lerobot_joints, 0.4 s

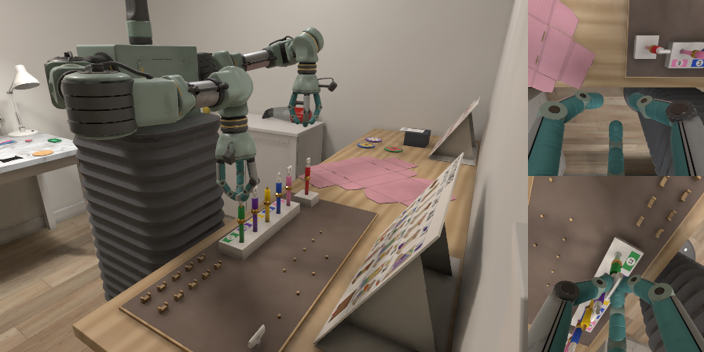R joints 89 28 -91 120 -130 109 59, 413 -79 963, 6 0 -100, -100 2 -6, 1, tips 0 -11 146, 6 5 145, -4 5 145. L joints 117 71 -104 126 -115 115 -44, 364 349 1058, 0 0 -100, 50 -86 0, 35, tips 0 26 147, 22 -13 146, -22 -13 146. Torso joints 386. Base. Camera 846 -640 1274, -51 78 -35, 84 54 0
{"right_j1.pos": 88.9, "right_j2.pos": 27.6, "right_j3.pos": -90.6, "right_j4.pos": 120.1, "right_j5.pos": -130.0, "right_j6.pos": 109.0, "right_j7.pos": 58.6, "right_grip.pos": 1, "right_thumb_x.pos": 0.0, "right_thumb_y.pos": -11.4, "right_thumb_z.pos": 146.1, "right_index_x.pos": 6.2, "right_index_y.pos": 4.6, "right_index_z.pos": 144.9, "right_middle_x.pos": -4.4, "right_middle_y.pos": 4.7, "right_middle_z.pos": 144.5, "left_j1.pos": 116.6, "left_j2.pos": 71.4, "left_j3.pos": -103.9, "left_j4.pos": 125.7, "left_j5.pos": -115.1, "left_j6.pos": 115.4, "left_j7.pos": -44.4, "left_grip.pos": 25, "left_thumb_x.pos": 0.0, "left_thumb_y.pos": 25.8, "left_thumb_z.pos": 147.0, "left_index_x.pos": 22.4, "left_index_y.pos": -12.7, "left_index_z.pos": 146.3, "left_middle_x.pos": -22.1, "left_middle_y.pos": -12.9, "left_middle_z.pos": 146.5, "t1.pos": 386.0, "forward.pos": 0.0, "left.pos": 0.0, "turn_left.pos": 0.0}

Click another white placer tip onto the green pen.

{"right_j1.pos": 86.6, "right_j2.pos": 27.6, "right_j3.pos": -92.0, "right_j4.pos": 119.5, "right_j5.pos": -131.9, "right_j6.pos": 107.4, "right_j7.pos": 58.9, "right_grip.pos": 10, "right_thumb_x.pos": 0.0, "right_thumb_y.pos": 9.5, "right_thumb_z.pos": 133.5, "right_index_x.pos": -15.3, "right_index_y.pos": -9.1, "right_index_z.pos": 127.6, "right_middle_x.pos": 16.6, "right_middle_y.pos": -9.6, "right_middle_z.pos": 127.2, "left_j1.pos": 116.4, "left_j2.pos": 71.2, "left_j3.pos": -103.9, "left_j4.pos": 125.3, "left_j5.pos": -115.1, "left_j6.pos": 115.3, "left_j7.pos": -44.5, "left_grip.pos": 25, "left_thumb_x.pos": 0.0, "left_thumb_y.pos": 26.1, "left_thumb_z.pos": 146.9, "left_index_x.pos": 22.3, "left_index_y.pos": -12.8, "left_index_z.pos": 146.3, "left_middle_x.pos": -22.1, "left_middle_y.pos": -12.4, "left_middle_z.pos": 146.7, "t1.pos": 385.7, "forward.pos": -0.1, "left.pos": 0.0, "turn_left.pos": 0.0}
